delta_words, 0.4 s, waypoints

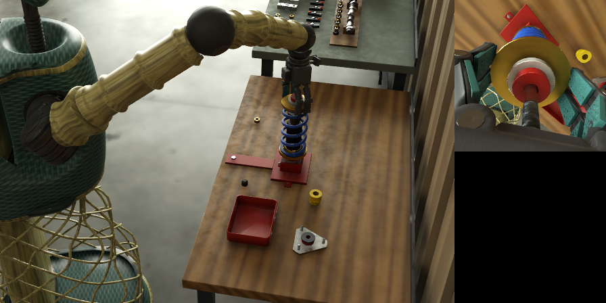R 211 1221 1763, 0 100 0, 31 0 -95, 89. Base. Camera 1490, 0 63 78, 100 0 0

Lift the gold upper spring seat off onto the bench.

R up 5 tipaway 0 close 19 B500500500
